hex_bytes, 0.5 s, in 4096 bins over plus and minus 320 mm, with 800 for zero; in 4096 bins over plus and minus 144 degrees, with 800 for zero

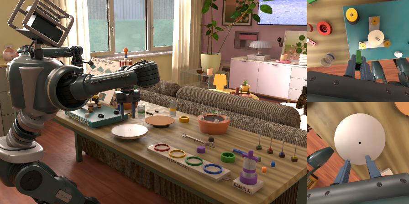R -118 450 1396, 1 100 0, 95 -1 32, 40. L -433 393 1774, 0 100 1, 39 1 -92, 13. Base. Camera 562, 0 26 96, 100 0 0

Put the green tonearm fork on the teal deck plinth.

800800800800800800A3C93FB478848017FBA9CEF1800800800
